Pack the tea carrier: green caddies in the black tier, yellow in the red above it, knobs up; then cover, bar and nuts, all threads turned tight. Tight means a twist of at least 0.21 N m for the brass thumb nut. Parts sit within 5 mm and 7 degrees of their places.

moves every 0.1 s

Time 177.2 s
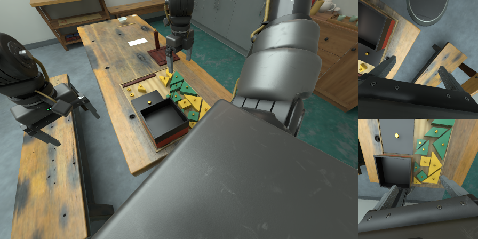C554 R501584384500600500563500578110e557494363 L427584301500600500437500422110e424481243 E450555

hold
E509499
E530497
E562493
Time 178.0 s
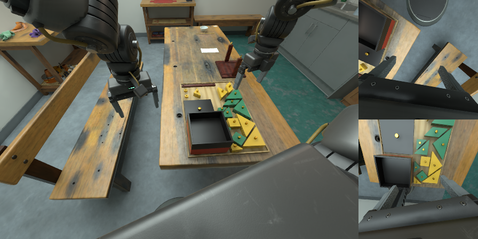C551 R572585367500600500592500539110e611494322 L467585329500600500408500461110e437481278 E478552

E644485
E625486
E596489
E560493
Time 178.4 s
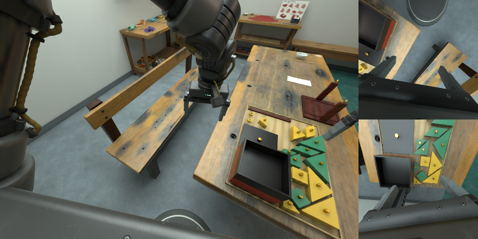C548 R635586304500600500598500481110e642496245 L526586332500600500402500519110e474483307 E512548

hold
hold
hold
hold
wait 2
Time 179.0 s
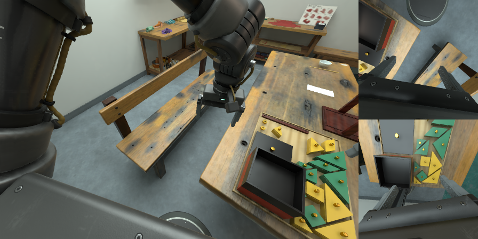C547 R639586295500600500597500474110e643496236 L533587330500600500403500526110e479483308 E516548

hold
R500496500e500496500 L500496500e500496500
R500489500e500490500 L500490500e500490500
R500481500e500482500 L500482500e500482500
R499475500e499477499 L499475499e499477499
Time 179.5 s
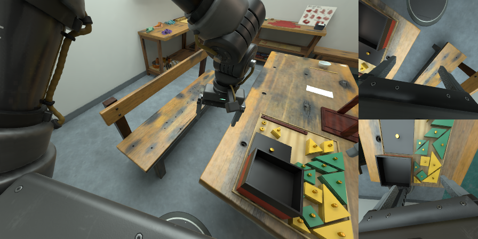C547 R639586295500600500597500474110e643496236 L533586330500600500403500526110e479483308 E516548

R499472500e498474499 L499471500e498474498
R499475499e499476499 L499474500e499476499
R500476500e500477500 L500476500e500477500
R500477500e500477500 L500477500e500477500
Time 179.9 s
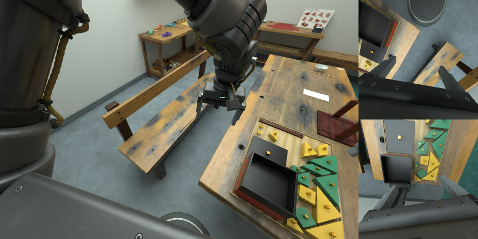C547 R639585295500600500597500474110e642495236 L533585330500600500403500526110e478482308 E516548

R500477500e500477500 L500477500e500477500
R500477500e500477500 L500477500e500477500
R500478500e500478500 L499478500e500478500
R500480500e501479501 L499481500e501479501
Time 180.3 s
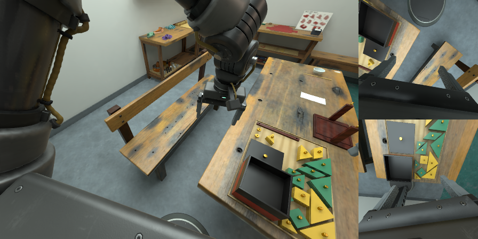C547 R639585295500600500597500474110e642495236 L533585330500600500403500526110e478482308 E516548

R499486500e502483502 L500487500e502483503
L500494500
R500500500 L500499500
hold
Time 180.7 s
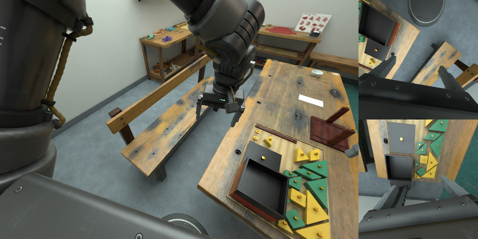C547 R639587295500600500597500474110e643496236 L533587330500600500403500526110e479483308 E516548

hold
hold
hold
B500500496
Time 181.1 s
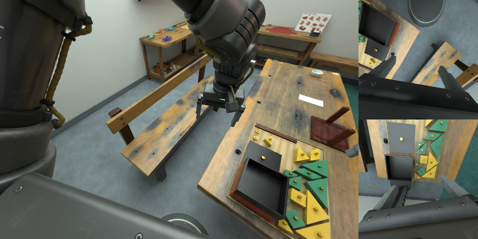C547 R639586295500600500597500474110e643496236 L533586330500600500403500526110e479483308 E516548

B501500490
B502500483
B503500477
R501500499 B503500470
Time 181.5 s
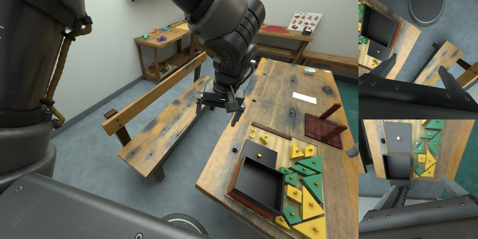C547 R639586295500600500597500474110e643496236 L533586330500600500403500526110e479483308 E516548

L501500499 B504500463
B505500457
R500500499 B506500451
R501500499 B506500446
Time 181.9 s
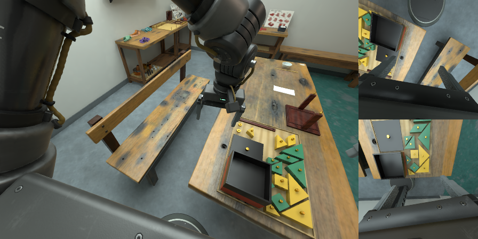C547 R639586295500600500597500474110e643496233 L533586329500600500403500526110e481483309 E516548

L501500500 B507500441
B507500435
B508499430
B508499427
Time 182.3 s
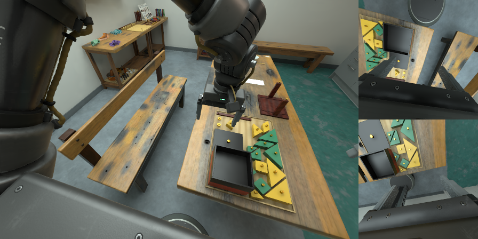C547 R640586295500600500597500474110e643496235 L533587329500600500403500526110e479483308 E516548

B509499424
R500500499 B509499421
B509499417
B509499415
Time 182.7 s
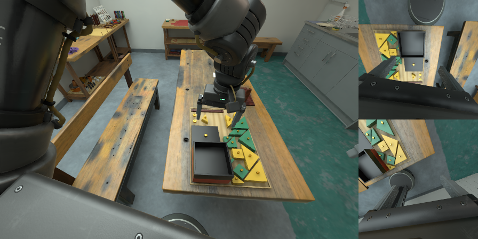C547 R640586295500600500597500474110e643496235 L533587329500600500403500526110e479483308 E516548

B510499413
L501499499 B510499413
B510499410
B510499411
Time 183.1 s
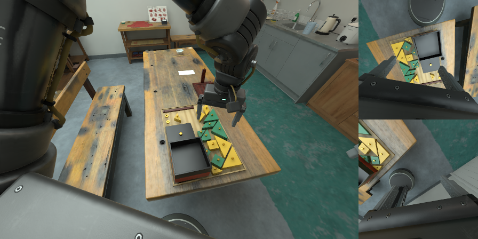C547 R640586295500600500597500474110e643496235 L534586330500600500403500526110e479483308 E516548

B510499412
R499499499 B510499413
R499499499 B510499413
B509499414
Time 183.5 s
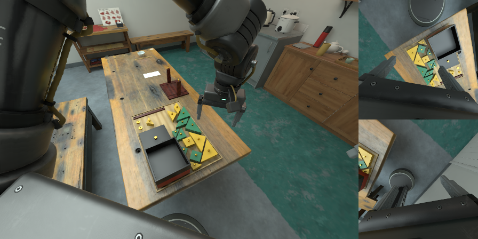C547 R639586295500600500597500474110e643496235 L534586330500600500403500526110e479483308 E516548

B509499417
B509499420
B509499423
L499500500 B508499428
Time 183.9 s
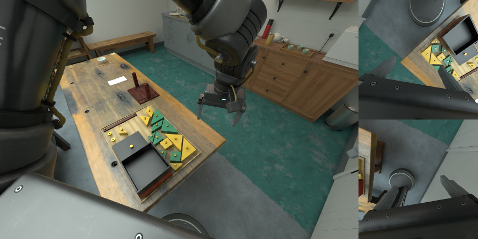C547 R639586295500600500597500474110e643496232 L534586330500600500403500526110e482483309 E516548

B507499432
B507499436
R499499500 B507499441
B506499446
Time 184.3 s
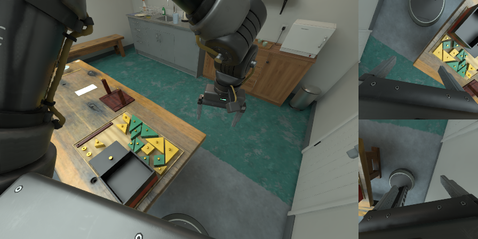C547 R640586295500600500597500474110e643496235 L534586330500600500403500526110e479483308 E516548

L499500500 B505499452
R499500501 L498500500 B504499457
B504499463
B503499470
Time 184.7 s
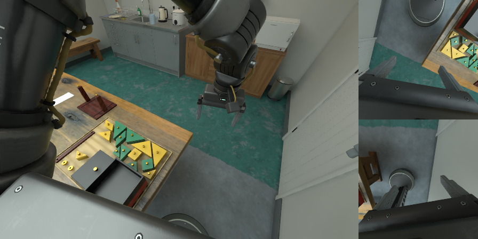C547 R639586295500600500597500474110e643496236 L533587329500600500403500526110e479483308 E516548

B503499477
R499499501 L499500501 B502499484
R498499502 L498500501 B501499490
hold
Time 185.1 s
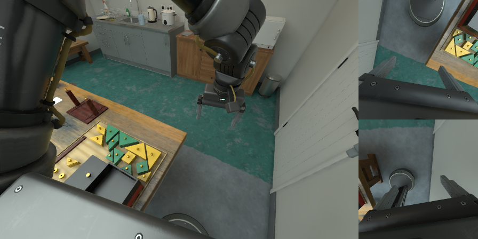C547 R639586295500600500597500474110e643496236 L533587330500600500403500526110e479483308 E516548

hold
hold
hold
hold
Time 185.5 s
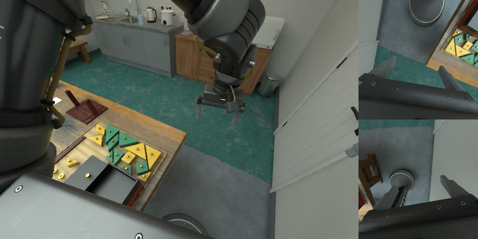C547 R639586295500600500597500474110e643496236 L533586330500600500403500526110e479483308 E516548

B501500500
B505500499
B512500498
B520500497
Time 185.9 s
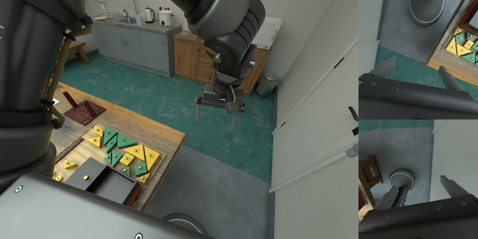C547 R639586296500600501597500474110e643496237 L533586330500600500403500526110e479483308 E516548

B528500498
B535500498
B542500496
B548500494
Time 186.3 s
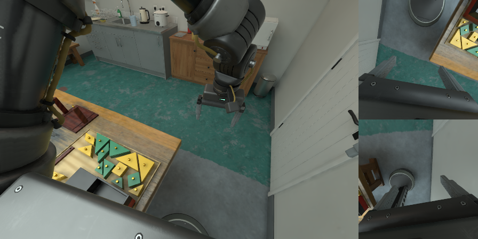C547 R639586295500600500597500474110e642496234 L533586330500600500403500526110e478483306 E516548

B554500492
B560500490
B564500489
B569500487
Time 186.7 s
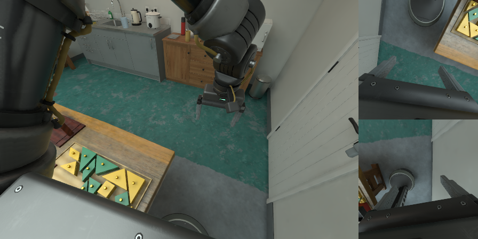C547 R639586295500600500597500474110e642496234 L533586330500600500403500526110e478483305 E516548

B571500486
B574500484
B574500484
B576500482
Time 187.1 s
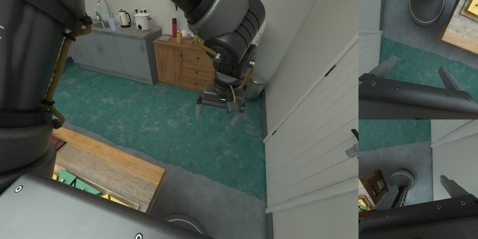C547 R639586295500600500597500474110e642496233 L533586330500600500403500526110e477483304 E516548

B576500482
B574499481
B572499482
B569499484
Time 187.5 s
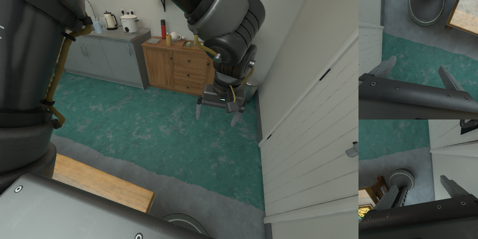C547 R639586295500600500597500474110e642496232 L533587329500600500403500526110e477483304 E516548

B566500486
B561500486
B557500486
B551500486
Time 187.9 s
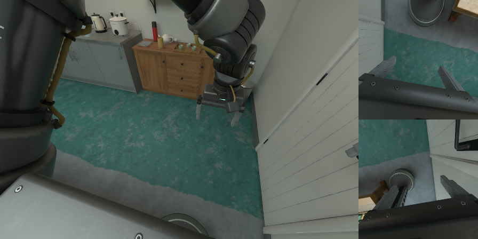C547 R639586295500600500597500474110e642496234 L533587329500600500403500526110e478483305 E516548

B544500489
B539500490
B531500492
B523500494
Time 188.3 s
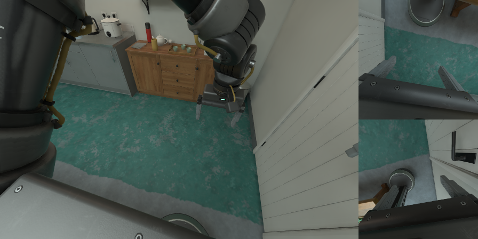C547 R639586295500600500597500474110e642496234 L533587329500600500403500526110e478483306 E516548

B516500496
B508500498
B503500501
B504500506
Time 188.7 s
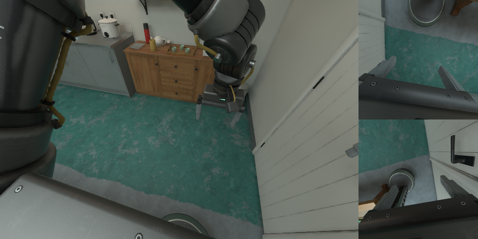C547 R639586295500600500597500474110e643496236 L533587330500600500403500526110e479483308 E516548

B508500512
B512500518
B516500523
R499501504 B521501528
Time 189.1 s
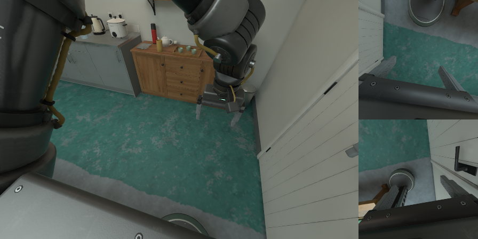C547 R639586295500600500597500474110e643496234 L533586330500600500403500526110e479483308 E516548

R499500502 B525501532
L498500500 B529501537
L498500501 B532501540
B536502547
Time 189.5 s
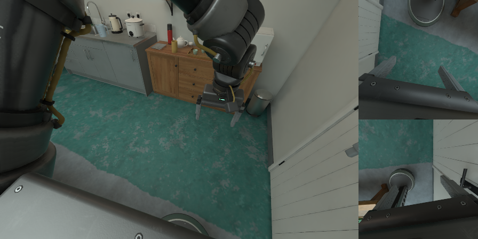C547 R639586296500600500597500474110e643496237 L533586330500600500403500526110e478483309 E516548

R499500503 B540502552
B544502557
B546502559
B549503565
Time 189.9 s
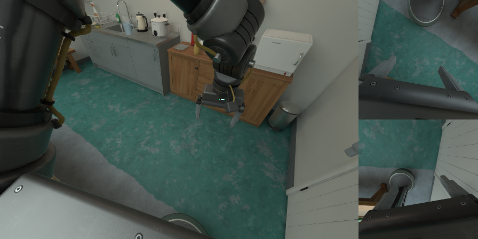C547 R639586296500600500597500474110e642496230 L533587330500600500403500526110e480483306 E516548

B552503569
B555504571
B557504573
R499500502 B559504576
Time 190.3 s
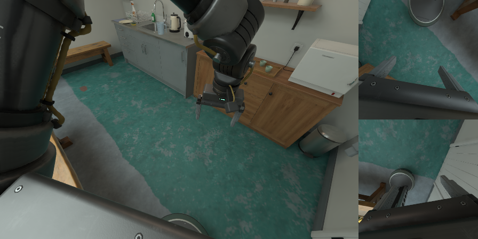C547 R639586296500600500597500474110e642496230 L533587330500600500403500526110e480483306 E516548

L498500500 B562505580
B564505584
B565505584
R497499502 B566506585
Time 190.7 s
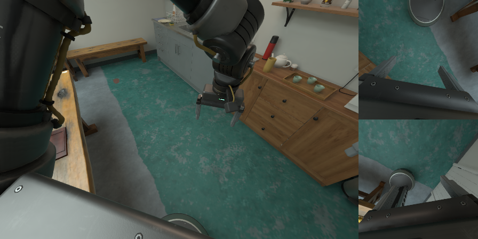C547 R639586296500600500597500474110e642496229 L532587330500600500403500526110e480483306 E516548

L498500501 B567506588
B568506588
B568506587
B569506589
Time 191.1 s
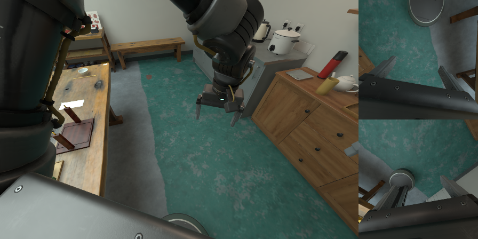C547 R639587296500600500597500474110e642495236 L532587330500600500403500526110e478483308 E516548

B570506589
B569506588
B569507590
B568507589
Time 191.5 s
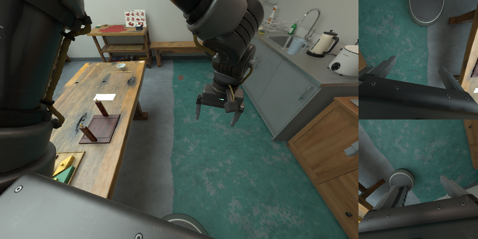C547 R639587296500600500597500474110e641496229 L532587330500600500403500526110e480483306 E516548

B567506585
B566506583
B564506582
B563506581
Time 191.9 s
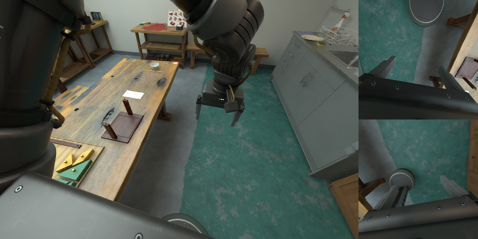C547 R639586296500600500597500474110e641496230 L532587330500600500403500526110e480483306 E516548

R498499500 B559505574
B558505572
B556505569
B554504566
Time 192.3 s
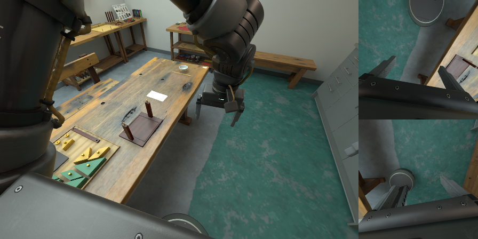C547 R639586296500600500597500474110e642496230 L532587330500600500403500526110e480483306 E516548

B552504562
B547503557
B545503554
R499499498 L499499498 B541502548
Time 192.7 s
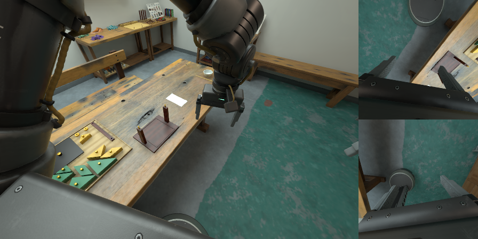C547 R639586296500600500597500474110e642495231 L532587330500600500403500526110e479483306 E516548

B539502545
B534502539
R500499498 B531501536
B528501530
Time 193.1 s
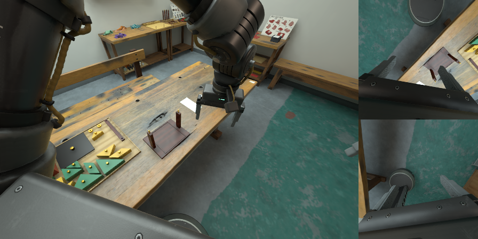C547 R639586296500600500597500474110e642495233 L533587329500600500403500526110e479483307 E516548

B523501525
L500499498 B519501521
R500499497 B516500517
R500499496 L501499498 B512500513
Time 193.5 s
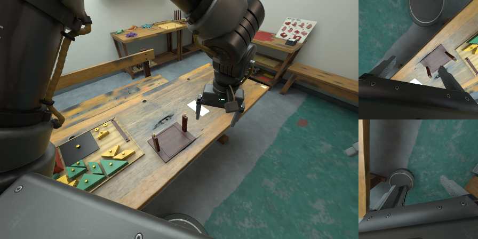C547 R639586295500600500597500474110e643496235 L533587329500600500403500526110e479483308 E516548

B508500509
hold
hold
hold
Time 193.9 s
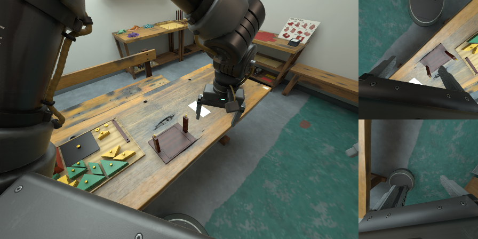C547 R639586295500600500597500474110e643496235 L533587330500600500403500526110e479483308 E516548

L499499498
hold
hold
hold
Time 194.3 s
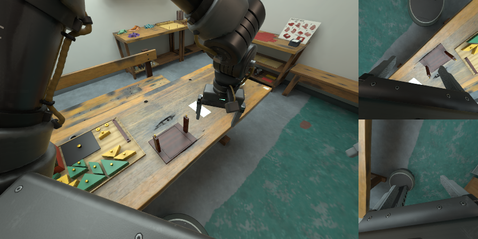C547 R639586295500600500597500474110e643496236 L533587330500600500403500526110e479483308 E516548

hold
hold
hold
B505500505
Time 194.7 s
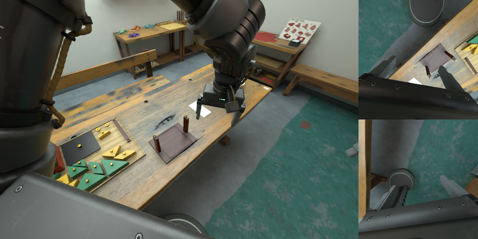C547 R639586295500600500597500474110e643496236 L533586330500600500403500526110e479483309 E516548

B515500515
B529501526
B541501535
R500502509 L499503508 B551501543
